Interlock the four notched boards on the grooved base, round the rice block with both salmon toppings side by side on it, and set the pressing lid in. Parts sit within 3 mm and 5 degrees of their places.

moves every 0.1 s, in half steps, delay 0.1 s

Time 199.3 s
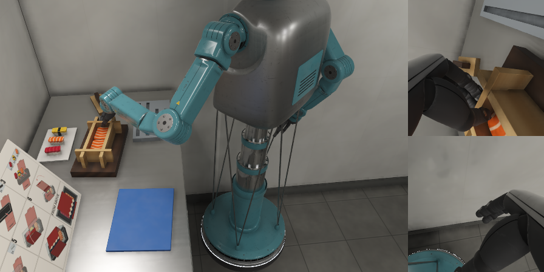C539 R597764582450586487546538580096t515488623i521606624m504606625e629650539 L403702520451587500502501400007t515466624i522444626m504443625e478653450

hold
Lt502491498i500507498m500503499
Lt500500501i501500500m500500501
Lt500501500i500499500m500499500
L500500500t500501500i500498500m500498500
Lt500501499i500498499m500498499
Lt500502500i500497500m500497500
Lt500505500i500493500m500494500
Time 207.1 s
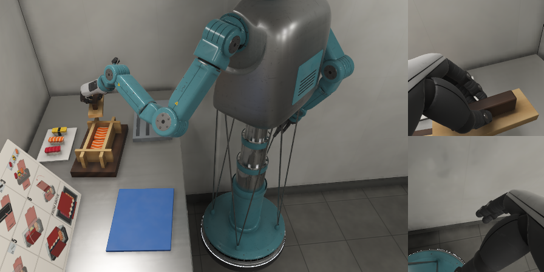C539 R597764582450586487546538580096t515488623i521606624m504606625e629650539 L394682531488585552598500522013t515469624i522441626m504439625e475660465

L527502375500522500500
L527502381500520498500
L523504401500518498500
L516508423500514500500
L510522455500508500500
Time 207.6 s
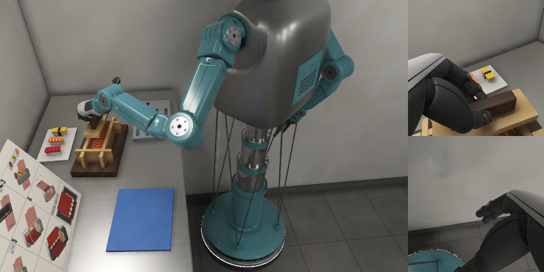C539 R597764582450586487546538580096t515488623i521606624m504606625e629650539 L402683502497585553600501504013t515469624i522441626m504439625e488647438

L506532480
L501526496
hold
hold
hold
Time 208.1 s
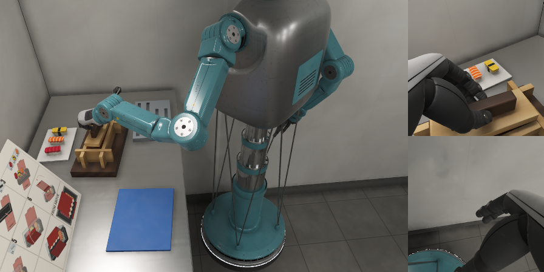C539 R597764582450586487546538580096t515488623i521606624m504606625e629650539 L403688497499585553600500502013t515469624i522441626m504439625e491646436

L502496498504496499500
L502496498506494501500
L502502498t503488496m501503499
L500508500502498502500
L500512500
L500514500
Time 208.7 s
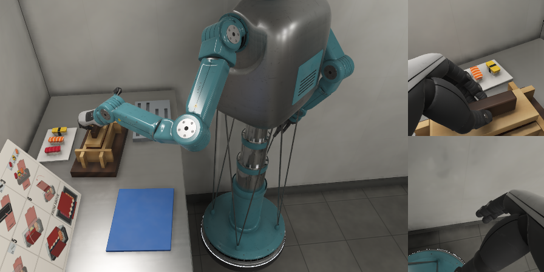C539 R597764582450586487546538580096t515488623i521606624m504606625e629650539 L403688497497583556600501505013t515469624i522441626m504439625e493648436

L500516500
L500518500
L500520500
L500520500
L500516500
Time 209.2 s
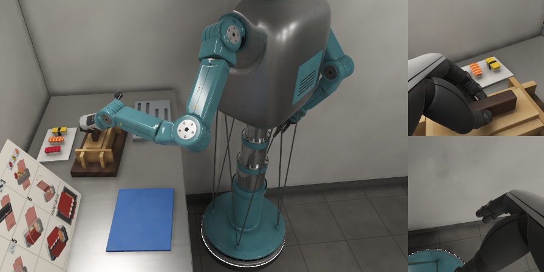C539 R597764582451586487546538580096t515488623i521606624m504606625e629650539 L403692497496583556600501505013t516469624i522441626m505439625e493649437

L500512500
L500508500
hold
hold
hold
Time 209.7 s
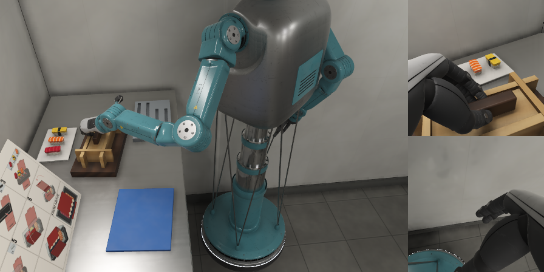C539 R597764582451586487546538580096t515488623i521606624m504606625e629650539 L403695497496583556600501505014t516469624i522440626m505439625e493650438

Lt501494499i499505499m500501500
L500498500t501500500i500501500m500501500
Lt500501500i500499500m500499500
Lt500501500i500498500m500498500
Lt500501500i500498500m500497500
Lt500502500i500497500m500497500
Lt500503500i500497500m500497500
Li500495500
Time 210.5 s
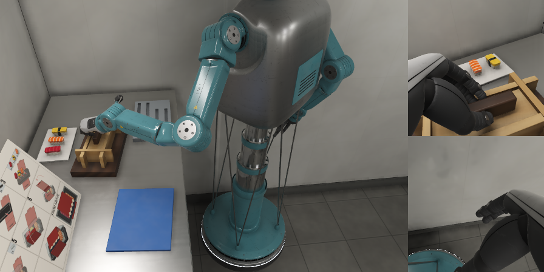C539 R597764582450586487546538580096t515488623i521606624m504606625e629650539 L403695497496583556600501505020t515472624i522437626m505436625e493650438

Lt500501500i500496499m500498500
hold
Li499499500
hold
L500490500
L500472500i500501500
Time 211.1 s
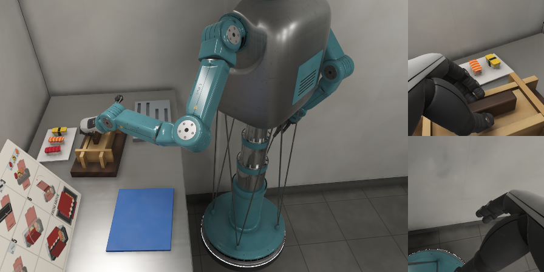C539 R597764582450586487546538580096t515488623i521606624m504606625e629650539 L403695497496583556600501505025t515473624i521433626m505433625e493650438

L504448499t500505500i500495500m500495500
L508428498t500511500i500490500m500489500
L524420499t500515500i500485500m500484500
L549422497t500517500i500483500m500483500
L567430497t500517500i500484500m500484500
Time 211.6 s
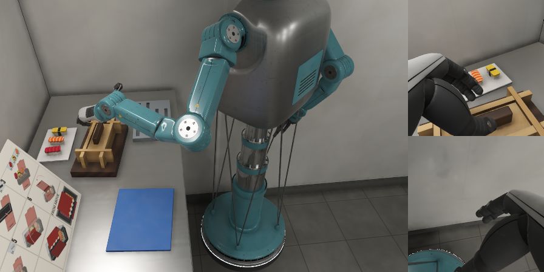C539 R597764582451586487546538580096t515488623i521606624m504606625e629650539 L405681497496583556600501505045t515483625i521423626m505423625e494646435

L573438496i500489499
L565450496
L549464497
L531478499
hold
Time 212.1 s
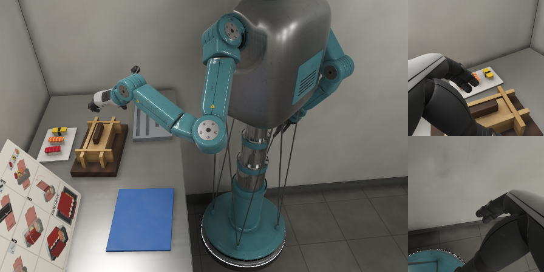C539 R597764582450586487546538580096t515488623i521606624m504606625e629650539 L421667496496583556600501505078t515500625i521407625m504407625e506644431

hold
L500500500
hold
hold
hold
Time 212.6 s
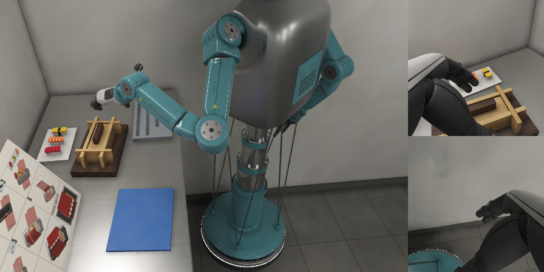C539 R597764582450586487546538580096t515488623i521606624m504606625e629650539 L423665496496583556600501505078t515500625i521407625m504407625e507644430

hold
hold
hold
hold
hold
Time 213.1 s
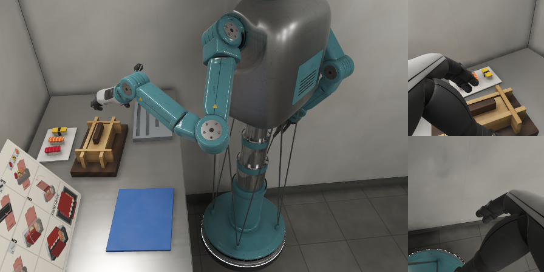C539 R597764582450586487546538580096t515488623i521606624m504606625e629650539 L423665496496583556600501505078t515500625i521407625m504407625e507644430

done
